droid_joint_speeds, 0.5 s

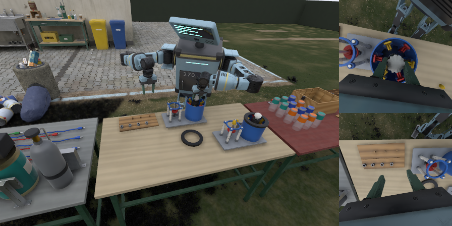R joints 109 65 -77 120 -85 100 17, 409 -311 272, 1 0 -100, -62 79 -1, 60. L joints 107 27 -91 124 -75 79 -61, 281 37 202, -32 -14 -94, -40 92 0, 43. Torso joints 460. Base. Camera 1372 8 833, -79 -13 -59, -19 98 4

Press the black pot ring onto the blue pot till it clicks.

[0.00, 0.00, 0.00, 0.00, 0.00, 0.00, 0.00, 0.45, 0.00, 0.00, 0.00, 0.00, 0.01, 0.00, 0.00, 0.29, 0.000, 0.000, 0.000, 0.000]
